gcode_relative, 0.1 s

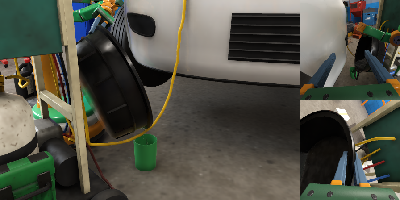R 333 -325 624, -1 -89 -46, -64 -35 69, 14. L 231 137 716, 61 -77 -18, -79 -62 1, 80. Camera 704 -1255 720, -16 93 -34, 99 17 0

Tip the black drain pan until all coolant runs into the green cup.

T1 G91 G1 X1.1 Y0.2 Z-0.3 A0.0 B0.0 C0.0 S0.0
